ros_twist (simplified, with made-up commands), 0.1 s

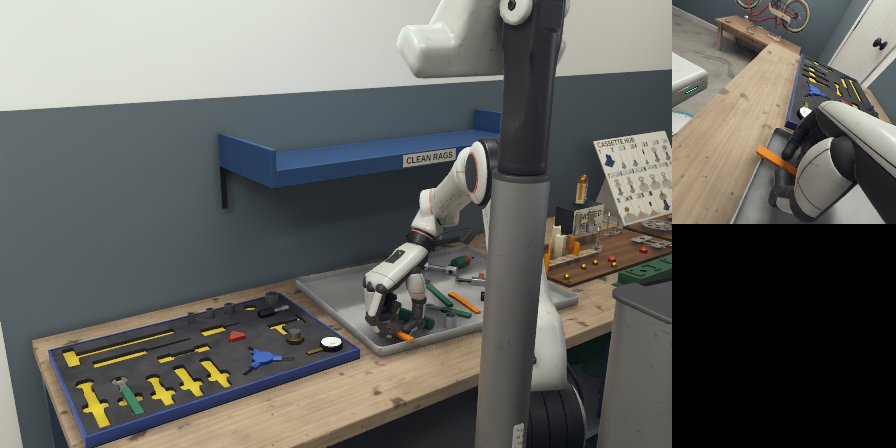R 512 -49 835, -20 3 -98, -3 100 3, 4, tips 24 48 155, 25 85 157, 9 61 106, -14 57 94, -30 55 85. Base. Camera -508 545 1436, 87 -39 -29, -41 -91 -1

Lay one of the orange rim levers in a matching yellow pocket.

twist: {linear: {x: 0.000, y: 0.000, z: 0.000}, angular: {x: 0.00, y: 0.00, z: 0.00}}
gripper: {position: 0.000}
thumb: {thumb_x: 0.000, thumb_y: -0.010, thumb_z: 0.000}
index: {index_x: -0.004, index_y: 0.011, index_z: -0.004}
middle: {middle_x: 0.000, middle_y: 0.000, middle_z: 0.000}
ring: {ring_x: 0.000, ring_y: 0.000, ring_z: 0.000}
little: {little_x: 0.000, little_y: 0.000, little_z: 0.000}
cmd_vel: {linear: {x: 0.000, y: 0.000}, angular: {z: 0.00}}
